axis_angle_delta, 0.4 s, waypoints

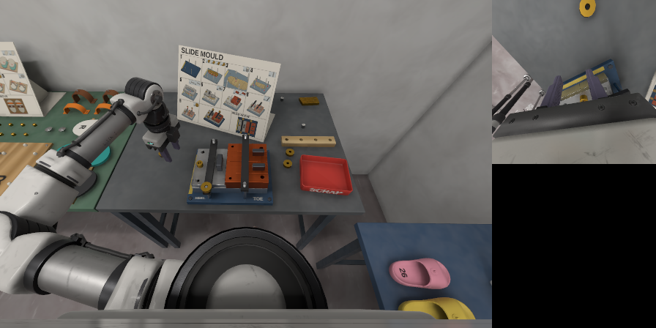R 655 246 99, 1 2 -100, 96 -29 1, 45. Base. Head 0 54. Camera 243 0 607, 58 0 -81, 0 -100 0

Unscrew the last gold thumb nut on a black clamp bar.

position: -6.4 -6.7 2.5; rotation: 0.00 0.02 -1.00 52.3
base: 0.0 0.0 0.0
head: -0.1 0.0
